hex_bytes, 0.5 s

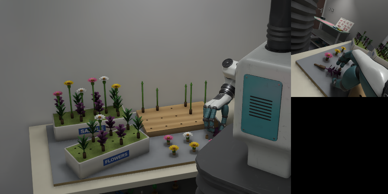R 244 946 1568, -11 89 -45, -76 -36 -53, 40, tips 15 19 124, 24 74 125, 6 75 125, -10 40 66, -21 39 60. Base. Camera 989, -1 46 89, 100 2 0

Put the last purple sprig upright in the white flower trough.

7F97FC852800800800941800800800800800800800800800800800800800800800800800800
